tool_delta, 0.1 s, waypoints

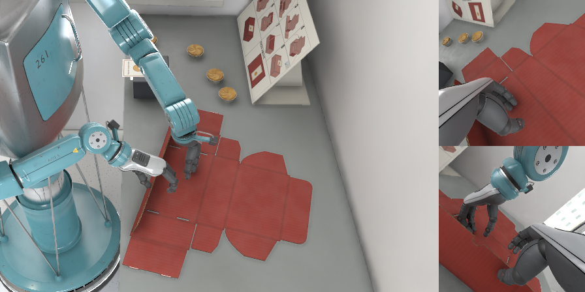R -35 1101 706, 27 96 -5, 94 -27 -20, 45, tips 14 16 124, 21 76 125, 4 76 125. L 43 1149 787, -3 87 -50, -22 -49 -84, 29, tips 15 -25 124, 21 -70 125, 4 -69 125. Base. Camera 1956, 9 79 61, 99 -11 0

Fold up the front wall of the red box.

R508520521510499500482t503508499i500500500m500499500 L499494508499500501513t500500500i501490502m500484504 B500500500
